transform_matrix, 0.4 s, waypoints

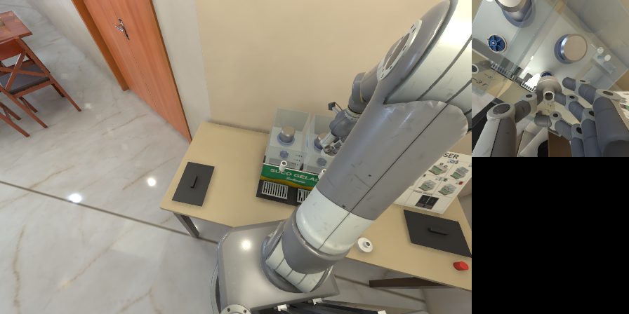R 422 -309 309, 2 -6 -100, 19 -98 6, 18, tips 0 -25 176, 30 31 178, 0 17 178, -30 -16 152. Base. Camera 11 146 921, 56 -8 -82, -15 -99 0
matrix: 0.981 0.194 0.016 0.422 0.194 -0.979 -0.057 -0.309 0.004 0.059 -0.998 0.309; gripper: 0.018; thumb: 0.000 -0.025 0.176; index: 0.030 0.031 0.178; middle: 0.000 0.017 0.178; ring: -0.030 -0.016 0.152
base: 0.000 0.000 0.000

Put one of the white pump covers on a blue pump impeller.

matrix: 0.984 0.176 0.011 0.423 0.176 -0.983 -0.055 -0.308 0.002 0.056 -0.998 0.258; gripper: 0.003; thumb: 0.000 -0.015 0.173; middle: 0.000 0.004 0.173
